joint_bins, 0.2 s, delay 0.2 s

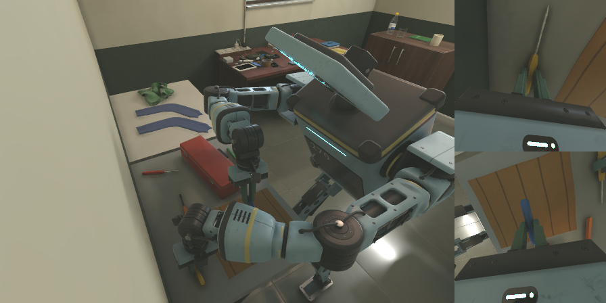R joints 124 22 -84 109 93 -85 0, 449 -6 118, 5 19 -98, 100 -6 4, 15. L joints 118 7 -95 52 87 -80 -43, 668 73 14, 11 0 -99, -99 -3 -11, 15. Torso joints 354. Base. Camera 730 408 719, -35 -69 -64, -89 46 -1

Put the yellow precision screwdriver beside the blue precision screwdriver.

125 115 127 141 125 130 151 21 128 128 128 128 128 128 128 21 128 128 128 128
